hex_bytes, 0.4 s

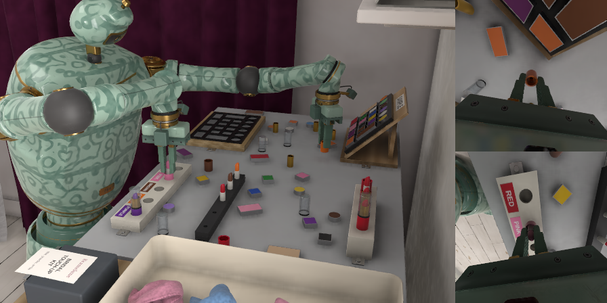R -152 533 1152, 1 100 0, 98 -1 -22, 12. L 281 536 1336, 1 100 1, 24 1 -97, 23. Base. Camera 590, 0 39 92, 100 0 0

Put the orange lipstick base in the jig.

7FE7FD7C1800800800BD57FF8047AE800800800D69800800800
